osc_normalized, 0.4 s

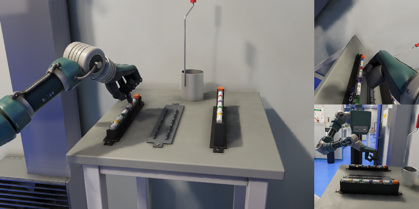R 510 79 930, 38 25 -89, 15 93 33, 0, tips 21 44 81, 17 48 125, 6 44 75, -10 40 66, -22 38 60. Base. Camera 625 -781 1214, -4 94 -33, 100 4 -3

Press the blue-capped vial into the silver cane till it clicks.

[0.032, 0.231, -0.002, 0.000, 0.000, 0.000, 1.00, 0.000, 0.000, 0.000, -0.001, 0.011, 0.003, 0.000, 0.000, 0.000, 0.000, 0.000, 0.000, 0.000, 0.000, 0.000, 0.000, 0.000, 0.000]
